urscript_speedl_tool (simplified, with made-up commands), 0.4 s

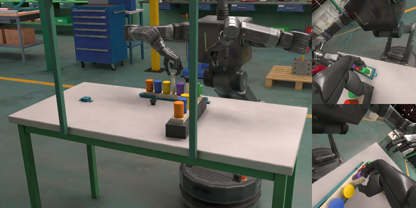R 72 490 1836, 0 100 0, 99 0 -15, 25, tips 15 26 124, 24 66 126, 6 67 125, -10 40 66, -22 39 59. L 289 430 1710, 0 100 0, 41 0 -91, 60, tips 15 -9 125, 24 -84 125, 6 -84 125, -10 -40 66, -22 -39 59. Base. Camera 632, -1 34 94, 100 3 0

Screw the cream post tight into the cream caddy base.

right: speedl(in_tool([-0.001, 0.001, -0.002, 0.01, -0.02, -2.01]), a=5)
right: rq_move(187)
right: set_thumb([0.000, 0.000, 0.000])
right: set_index([0.000, 0.000, 0.000])
right: set_middle([0.000, 0.000, 0.000])
right: set_ring([0.000, 0.000, 0.000])
right: set_little([0.000, 0.000, 0.000])
left: speedl(in_tool([0.001, 0.002, 0.000, 0.00, 0.00, 0.00]), a=5)
left: rq_move(94)
left: set_thumb([0.000, 0.000, 0.000])
left: set_index([0.000, 0.000, 0.000])
left: set_middle([0.000, 0.000, 0.000])
left: set_ring([0.000, 0.000, 0.000])
left: set_little([0.000, 0.000, 0.000])
set_base([0.000, 0.000, 0.000])
